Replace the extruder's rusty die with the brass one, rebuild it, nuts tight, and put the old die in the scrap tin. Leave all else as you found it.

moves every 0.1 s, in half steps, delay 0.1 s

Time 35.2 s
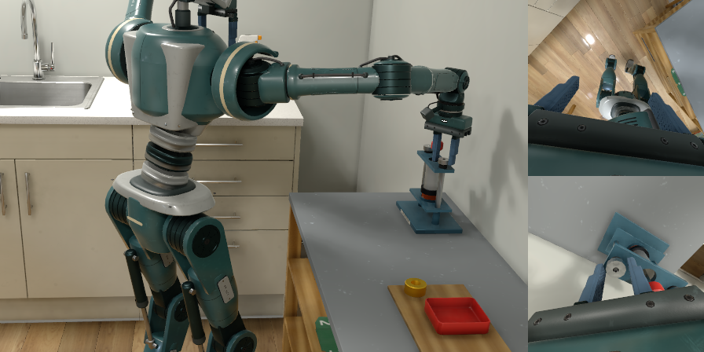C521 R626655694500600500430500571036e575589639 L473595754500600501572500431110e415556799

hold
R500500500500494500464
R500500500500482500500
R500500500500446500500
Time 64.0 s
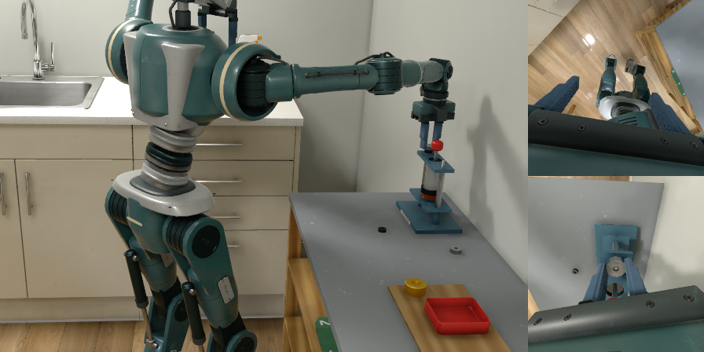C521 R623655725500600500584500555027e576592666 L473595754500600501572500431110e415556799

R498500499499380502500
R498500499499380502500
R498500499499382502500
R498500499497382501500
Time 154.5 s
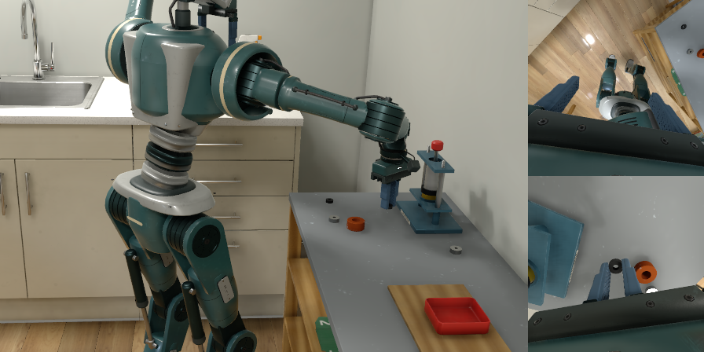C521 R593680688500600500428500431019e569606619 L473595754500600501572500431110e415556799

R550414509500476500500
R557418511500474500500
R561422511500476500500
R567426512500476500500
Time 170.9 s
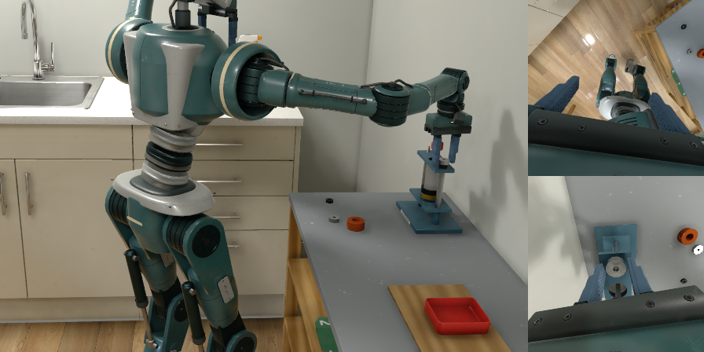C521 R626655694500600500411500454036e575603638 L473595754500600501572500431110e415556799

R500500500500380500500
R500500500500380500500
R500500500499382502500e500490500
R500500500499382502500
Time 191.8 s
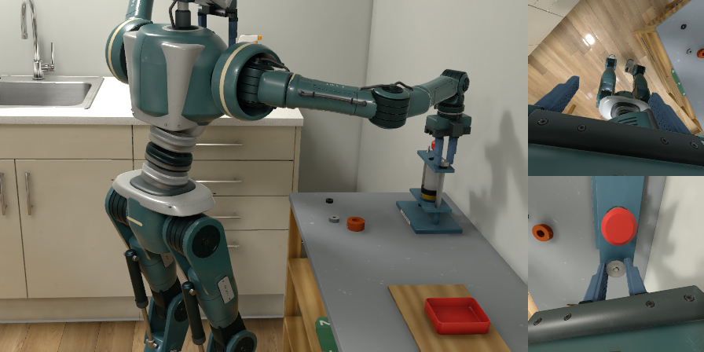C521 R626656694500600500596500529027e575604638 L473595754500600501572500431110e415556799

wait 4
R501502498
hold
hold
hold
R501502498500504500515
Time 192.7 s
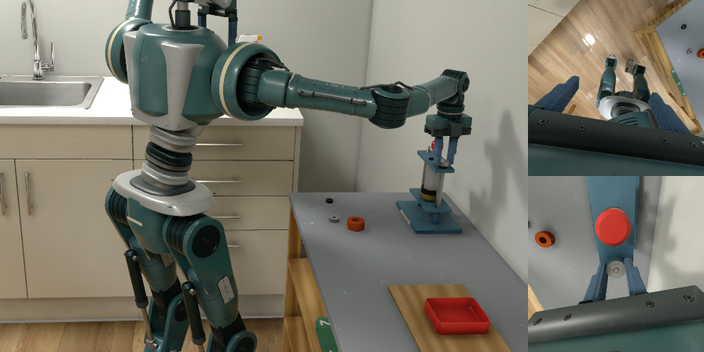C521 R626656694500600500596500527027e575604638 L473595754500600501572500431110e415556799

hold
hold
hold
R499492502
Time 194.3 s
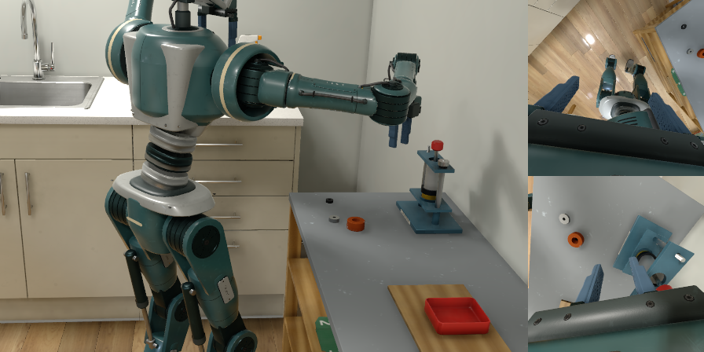C521 R594653713500600500568500574042e576604640 L473594754500600501572500431110e415556799

R427570544500458500500
R430572542500458500500
R430574542502458501500
R431576540502460501500
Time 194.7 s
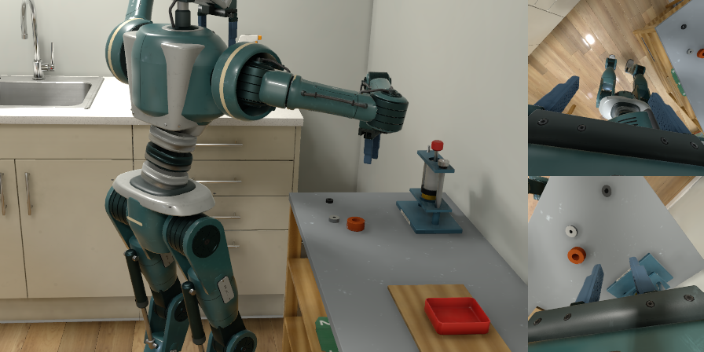C521 R578669722500600500541500591042e576611647 L473595754500600501572500431110e415556799

R431578540500462500500
R432578539500464500500
R435580538500466500500
R444574534500472500500
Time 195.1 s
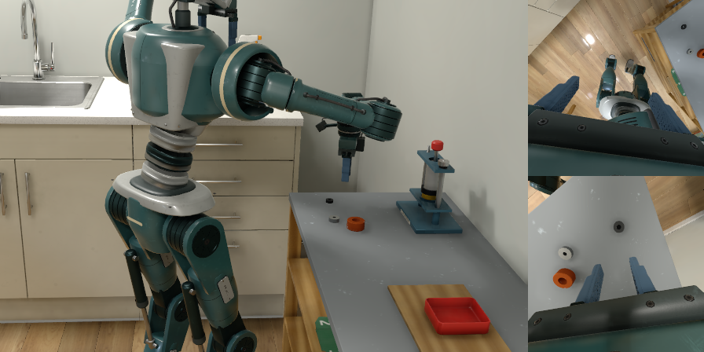C521 R564686731500600500514500599042e574619657 L473595754500600501572500431110e415556799

R456562527500478500500
R472540516502486501500
R490518505
hold
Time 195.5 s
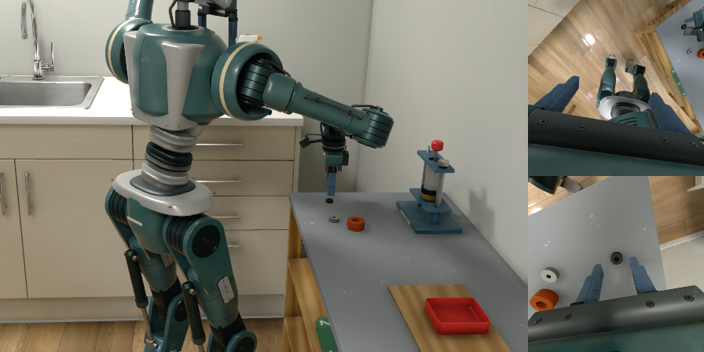C521 R557695735500600500503500600042e572624662 L473595754500600501572500431110e415556799

R500498500500500500500
hold
R500508500500500500494
R502524501e498504508
R502534501
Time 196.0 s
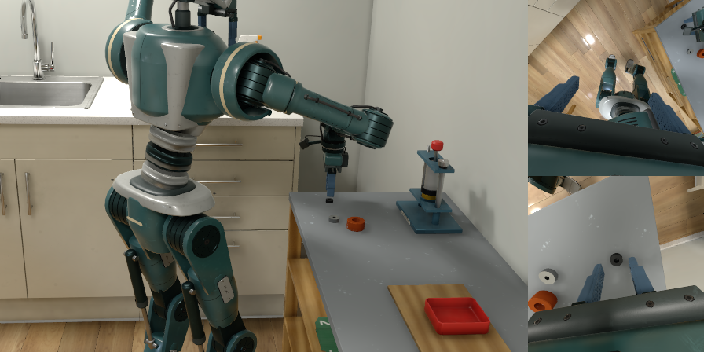C521 R557698735500600500503500600036e571625663 L473595754500600501572500431110e415556799

R502532501
R501524498
hold
hold
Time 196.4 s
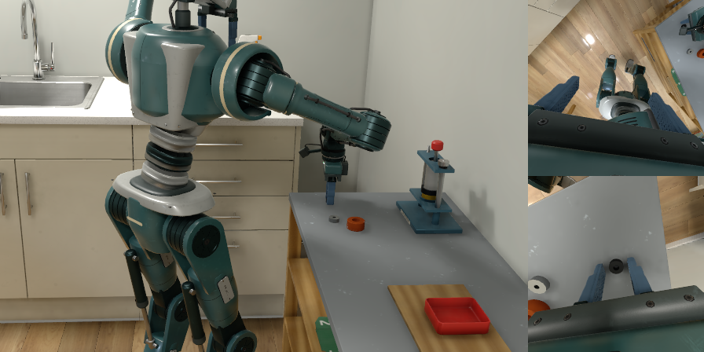C521 R557703735500600500503500600036e571627663 L473595754500600501572500431110e415556799

hold
hold
hold
R501498503
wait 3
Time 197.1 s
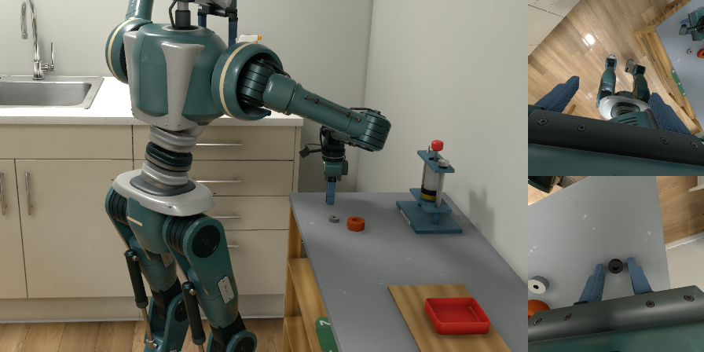C521 R558702735500600500503500600036e571627664 L473595754500600501572500431110e415556799

R500500500500500500464
hold
hold
hold
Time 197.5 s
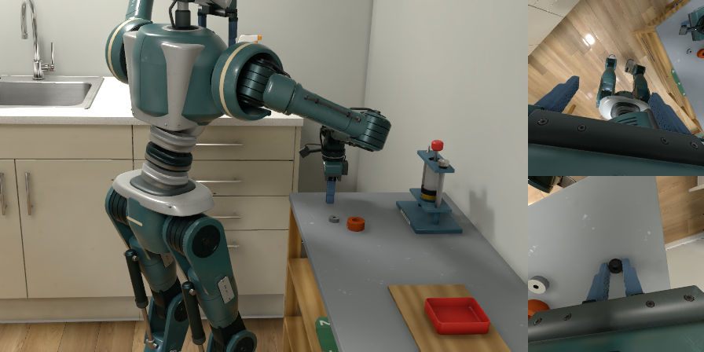C521 R558702735500600500503500600020e571627664 L473595754500600501572500431110e415556799

hold
hold
R500494500
R500484500
R510466499500494500500
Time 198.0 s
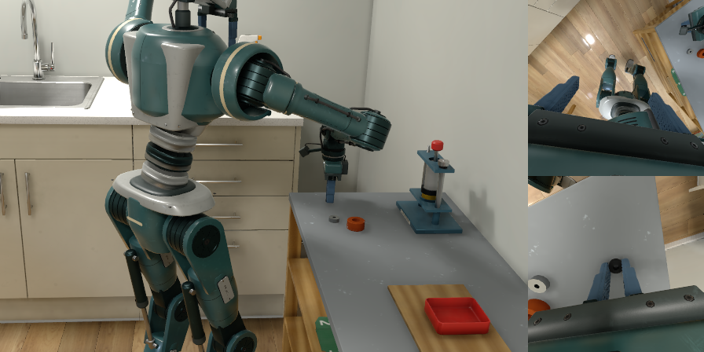C521 R558701735500600500503500600019e571626663 L473595754500600501572500431110e415556799

R528450496498484499500
R551438493498472499500
R567432489500462500500
R578428486499456502500
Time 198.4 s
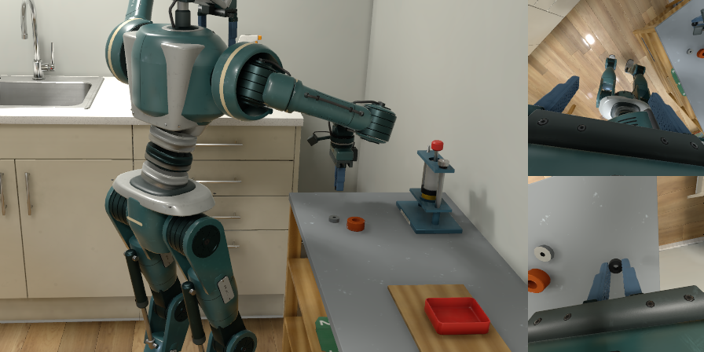C521 R567688733500600500483500599019e574619660 L473595754500600501572500431110e415556799

R582428488499454502500
R582430488500450500500
R583432487500448500500
R585434486500448500500
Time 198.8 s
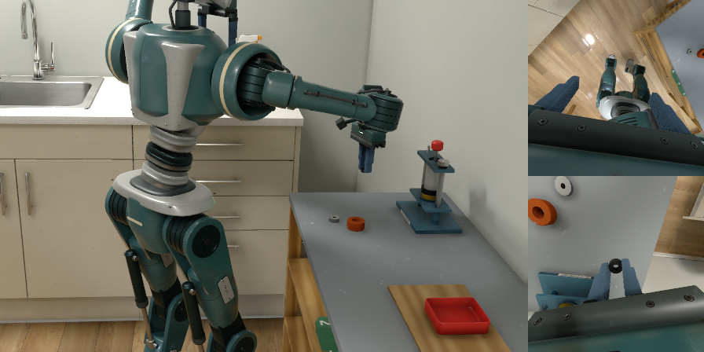C521 R585673731500600500449500586019e576611656 L473595754500600501572500431110e415556799

R584434488500446500500
R584434488498446499500
R584434488498450499500
R584434488500452500500
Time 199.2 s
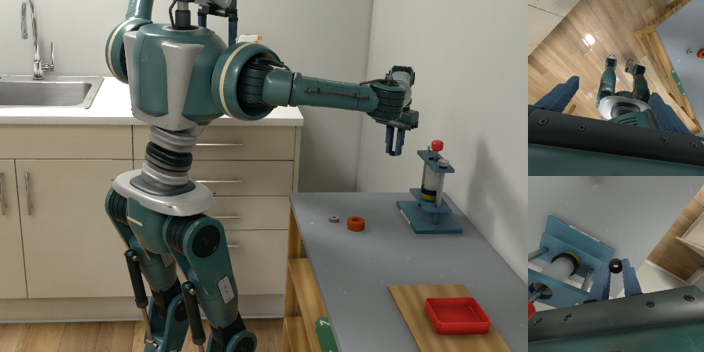C521 R604658728500600500420500560019e577604658 L473595754500600501572500431110e415556799

R585436486500454500500
R579442489501460498500
R563452492499470497500
R542468493498482499500
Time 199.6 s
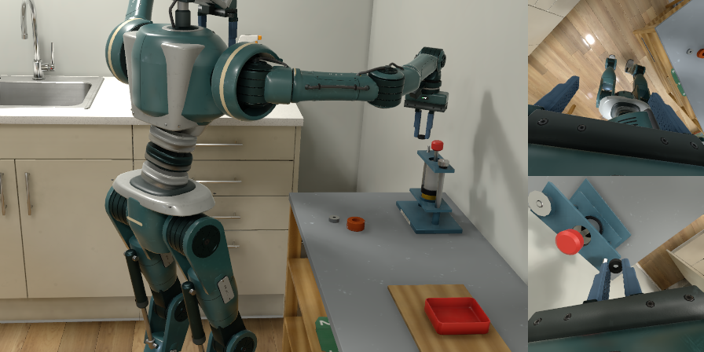C521 R620645725500600500406500535019e576598665 L473595754500600501572500431110e415556799

R518488497498492499500
R504498500
hold
hold
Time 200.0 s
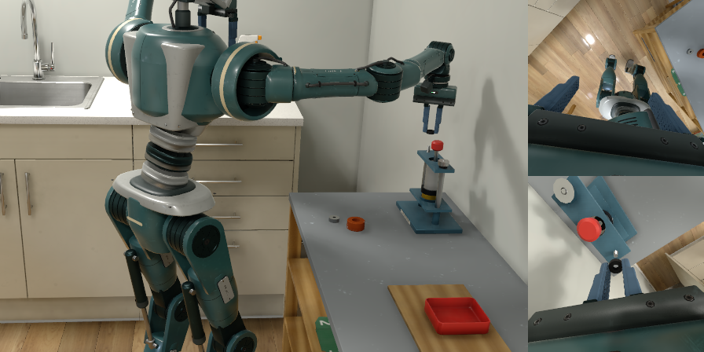C521 R623644725500600499405500531019e576597667 L473595754500600501572500431110e415556799

R500528500
R500552500
R501552498502500501500
R501538498
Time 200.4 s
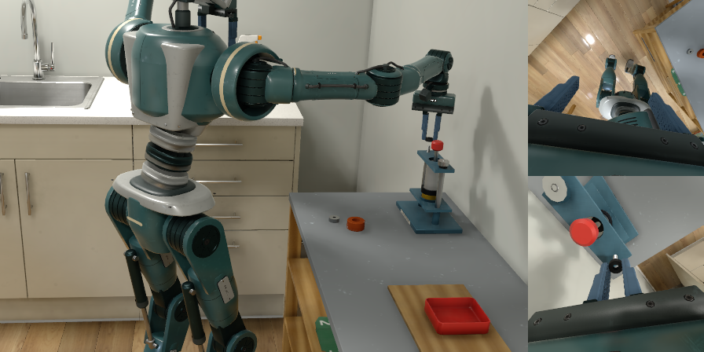C521 R623652725500600500405500531019e576600666 L473595754500600501572500431110e415556799

R500534500
R500532500
R500520500
hold
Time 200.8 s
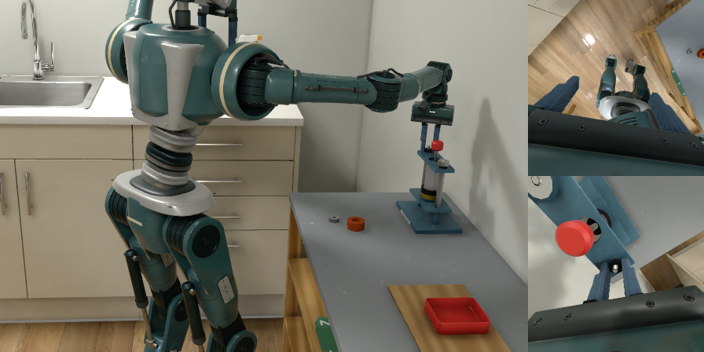C521 R623658725500600500405500532019e576603666 L473595754500600501572500431110e415556799

R500504500
hold
R500504500500500500523
hold
hold
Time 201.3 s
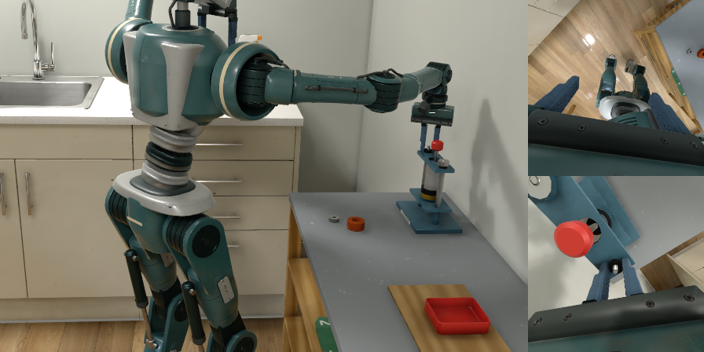C521 R623658725500600500405500531030e576603666 L473595754500600501572500431110e415556799

hold
R500498500
R500492500
R500486500
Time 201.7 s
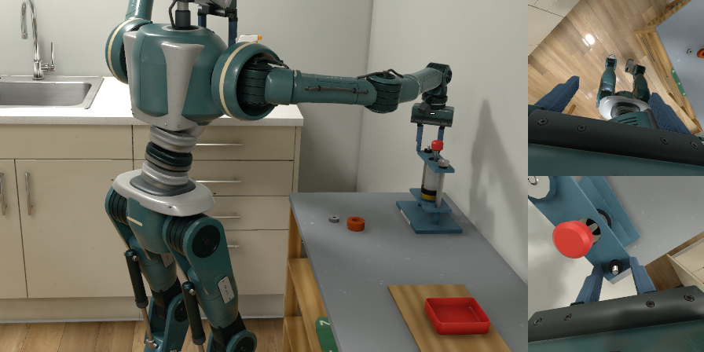C521 R623658725500600500405500531042e576603666 L473595754500600501572500431110e415556799

R500476500
R498466499500498500500
R489460496500492500500
R473462491500484500500
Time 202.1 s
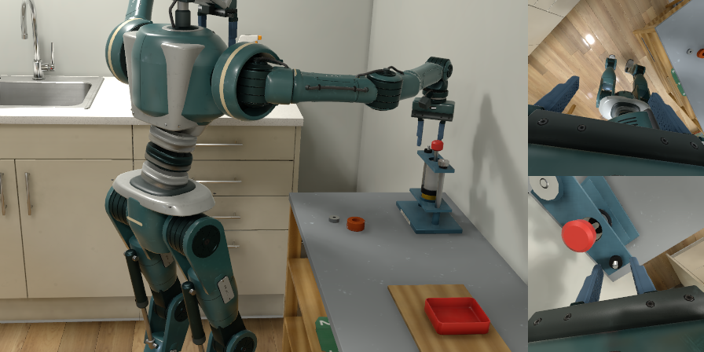C521 R622652725500600500405500530042e576600664 L473595754500600501572500431110e415556799

R448486482500476500500
R427512475500468500500
R418536469499462502500
R417548471499458502500
